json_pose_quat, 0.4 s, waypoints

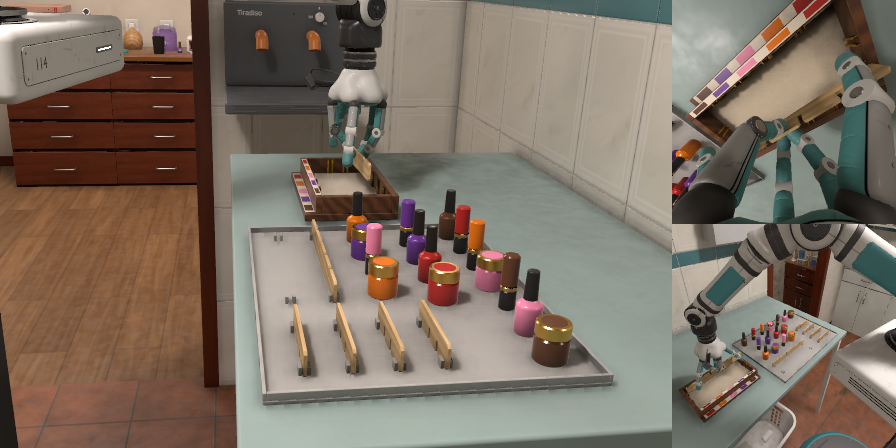R 505 434 91, 1 -3 -100, 97 23 0, 3, tips 0 -7 146, 89 -29 145, 6 8 147, -6 8 148, -99 -32 140. Base. Camera 569 -847 394, -7 94 -33, 100 9 3
{"arm": {"position": [0.505, 0.434, 0.091], "rotation": [0.012, 0.622, 0.783, -0.009], "gripper": 0.003, "thumb": [0.000, -0.007, 0.146], "index": [0.089, -0.029, 0.145], "middle": [0.006, 0.008, 0.147], "ring": [-0.006, 0.008, 0.148], "little": [-0.099, -0.032, 0.140]}, "base": [0.000, 0.000, 0.000]}

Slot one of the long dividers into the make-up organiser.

{"arm": {"position": [0.505, 0.435, 0.089], "rotation": [0.011, 0.621, 0.783, -0.007], "gripper": 0.000, "thumb": [0.000, 0.001, 0.141], "middle": [0.000, -0.001, 0.141], "ring": [-0.001, 0.003, 0.144], "little": [-0.100, -0.033, 0.141]}}
